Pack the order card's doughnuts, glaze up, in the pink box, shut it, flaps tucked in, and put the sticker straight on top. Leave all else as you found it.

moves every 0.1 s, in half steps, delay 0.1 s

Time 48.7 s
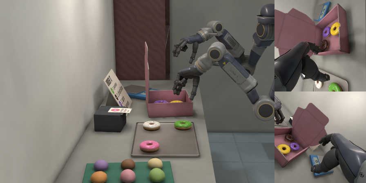C515 R554599785459589480420454461080t515499624i524594626m506594625r490540566l479539559e644621828 L547624698467592481557504418082t515501624i524405626m506405625r490460566l479461559e627633674

L489526398498496499500
L481526402498496499500
L483524411500496500500
L487518433500496500500
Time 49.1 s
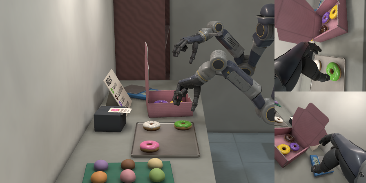C515 R554599785459589480420454461080t515499624i524594626m506594625r490540566l479539559e644621828 L544629680468592480559503420082t515501624i524405626m506405625r490460566l479461559e629633670

L495510463
L498502485
hold
L501500498
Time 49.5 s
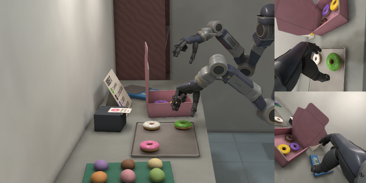C515 R554599785459589480420454461080t515499624i524594626m506594625r490540566l479539559e644621828 L543631672468593479560503420082t515501624i524405626m506405625r490460566l479461559e628633668

hold
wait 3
L504500501
hold
L502498501
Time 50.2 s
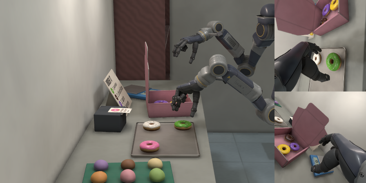C515 R554599785459589480420454461080t515499624i524594626m506594625r490540566l479539559e644621828 L543631672468593479560503420082t515501624i524405626m506405625r490460566l479461559e629633668

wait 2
L502510501
L499522502
L499538502
L499550502502500501500t500496500i500503500m500505500
